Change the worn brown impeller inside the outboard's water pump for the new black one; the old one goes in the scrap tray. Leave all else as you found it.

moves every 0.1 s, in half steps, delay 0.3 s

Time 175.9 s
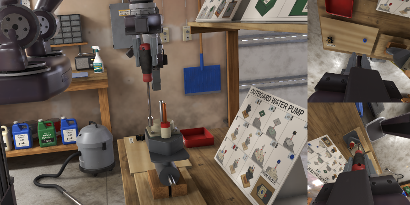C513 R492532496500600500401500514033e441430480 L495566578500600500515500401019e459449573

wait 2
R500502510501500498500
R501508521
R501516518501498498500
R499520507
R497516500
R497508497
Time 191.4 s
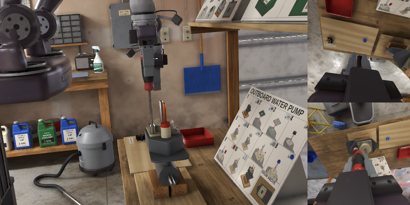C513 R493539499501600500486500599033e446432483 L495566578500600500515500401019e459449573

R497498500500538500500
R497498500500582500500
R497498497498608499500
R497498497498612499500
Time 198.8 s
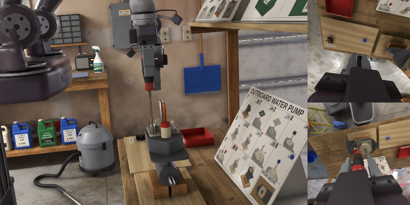C513 R493539499501600500487500599048e446432483 L495566578500600500515500401019e459449573

R498498499500598500500
R497500500498612499500
R496500499498614499500
R496498499498612499500
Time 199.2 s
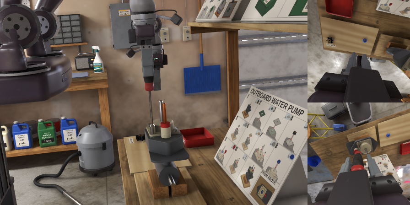C513 R493538499500600500505500600048e446432483 L495566578500600500515500401019e459449573

R498498499500612500500
R498498499500614500500
R498498499500614500500
R497498500498614499500
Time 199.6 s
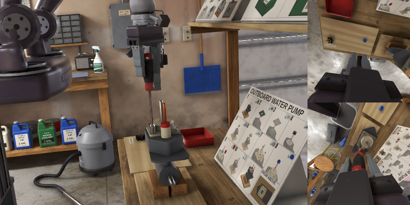C513 R493539499500600499577500564048e446432483 L495566578500600500515500401019e459449573

R497500500498614499500
R496500499500614500500
R496498499500614500500
R497498500500614500500
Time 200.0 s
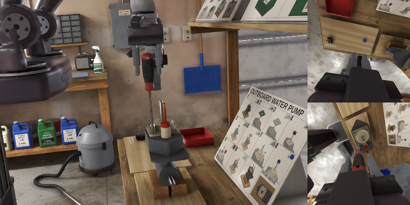C513 R493538499500600500599500486048e446432483 L496566578500600500515500401019e459449573

R497498500500614500500
R498498499500614500500
R498498499498614499500
R497498500498614499500
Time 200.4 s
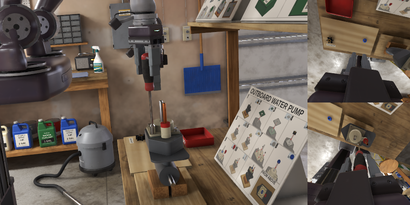C513 R493539499500600500556500417048e446432483 L495566578500600500515500401019e459449573

R497500500500616500500
R497500500500616500500
R498498499498612499500
R498498499498612499500
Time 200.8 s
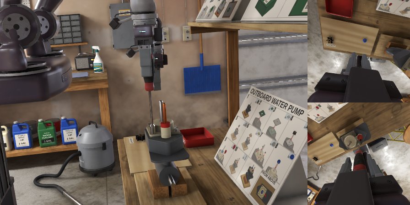C513 R493538499500600500477500403048e446432483 L496566578500600500515500401019e459449573

R497498500500612497500
R497498500500614497500
R498498499500614500500
R498498499500614500500
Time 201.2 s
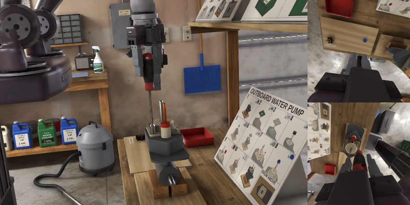C513 R493539499500600500412500452048e446432483 L496566578500600500515500401019e459449573

R498498499498612499500
R497498500498614499500
R497500500498596499460
R496500499500554497460
